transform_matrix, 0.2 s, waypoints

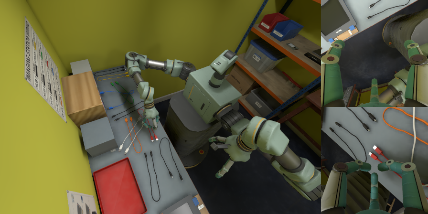R 399 -17 877, 6 51 -86, -7 -85 -51, 18, tips 0 -17 133, 15 8 133, -15 8 133. L 270 336 1125, 0 0 -100, 0 -100 0, 142, tips 0 82 147, 71 -41 147, -71 -41 147. Base. Camera 630 325 1714, -34 -45 -82, -86 50 9
right matrix: 0.996 -0.074 0.056 0.399 -0.093 -0.854 0.511 -0.017 0.010 -0.514 -0.858 0.877; gripper: 0.018; thumb: 0.000 -0.017 0.133; index: 0.015 0.008 0.133; middle: -0.015 0.008 0.133
left matrix: 1.000 0.000 0.001 0.270 0.000 -1.000 0.002 0.336 0.001 -0.002 -1.000 1.125; gripper: 0.142; thumb: 0.000 0.082 0.147; index: 0.071 -0.041 0.147; middle: -0.071 -0.041 0.147
base: 0.000 0.000 0.000

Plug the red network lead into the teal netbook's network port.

right matrix: 0.995 -0.089 0.049 0.393 -0.101 -0.836 0.540 -0.001 -0.007 -0.542 -0.840 0.862; middle: -0.014 0.009 0.133
left matrix: 1.000 0.000 0.001 0.270 0.000 -1.000 0.003 0.335 0.001 -0.003 -1.000 1.125
